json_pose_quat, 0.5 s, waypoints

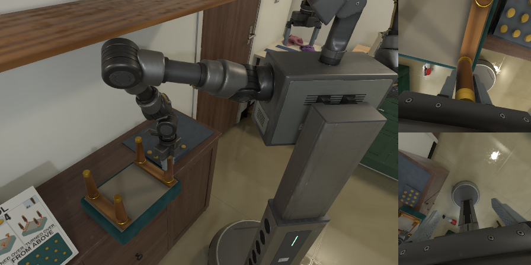R 381 -70 581, 0 0 -100, 0 -100 0, 110. L 85 502 188, 0 0 -100, 72 -69 0, 32. Base. Camera -652 525 970, 76 -14 -64, -14 -99 6
{"right": {"position": [0.381, -0.070, 0.581], "rotation": [0.000, 1.000, 0.000, 0.000], "gripper": 0.110}, "left": {"position": [0.085, 0.502, 0.188], "rotation": [0.001, -0.919, -0.394, 0.002], "gripper": 0.032}, "base": [0.000, 0.000, 0.000]}

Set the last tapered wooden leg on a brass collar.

{"left": {"position": [0.085, 0.502, 0.176], "gripper": 0.022}}
